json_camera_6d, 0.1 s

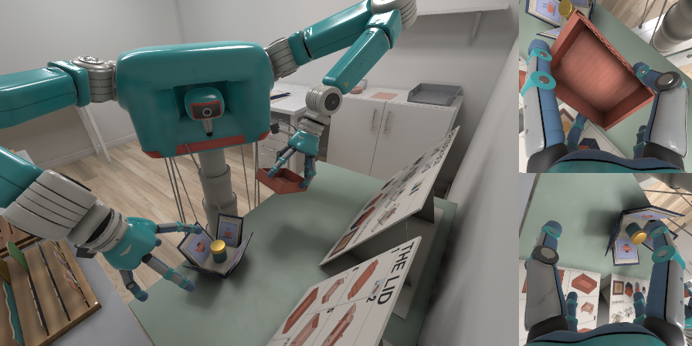R -167 166 445, 43 59 68, 61 -75 26, 126, tips 0 -73 123, 73 0 123, 0 73 123, -73 0 123. L 83 9 646, -35 89 27, -65 -44 62, 83, tips 0 52 123, 84 0 118, 0 -44 123, -85 0 117. Base. Camera 508, -5 -85 -52
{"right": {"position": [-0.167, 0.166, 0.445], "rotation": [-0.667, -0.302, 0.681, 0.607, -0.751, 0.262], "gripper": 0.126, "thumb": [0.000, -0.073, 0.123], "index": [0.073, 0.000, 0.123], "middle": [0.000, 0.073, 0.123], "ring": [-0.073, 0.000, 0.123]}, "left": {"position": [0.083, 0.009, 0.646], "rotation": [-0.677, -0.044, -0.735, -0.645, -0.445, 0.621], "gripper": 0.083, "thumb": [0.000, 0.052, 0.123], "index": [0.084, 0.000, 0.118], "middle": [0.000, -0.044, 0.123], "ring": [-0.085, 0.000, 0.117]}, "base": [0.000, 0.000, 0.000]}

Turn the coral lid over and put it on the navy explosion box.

{"right": {"position": [-0.155, 0.134, 0.453], "rotation": [-0.573, -0.321, 0.755, 0.498, -0.867, 0.009], "gripper": 0.126, "thumb": [0.000, -0.072, 0.123], "index": [0.072, 0.000, 0.123], "middle": [0.000, 0.073, 0.123], "ring": [-0.073, 0.000, 0.123]}, "left": {"position": [0.062, 0.014, 0.618], "rotation": [-0.616, -0.263, -0.742, -0.579, -0.488, 0.653], "gripper": 0.068, "thumb": [0.000, 0.043, 0.123], "index": [0.081, 0.000, 0.120], "middle": [0.000, -0.033, 0.122], "ring": [-0.086, 0.000, 0.117]}, "base": [0.000, 0.000, 0.000]}
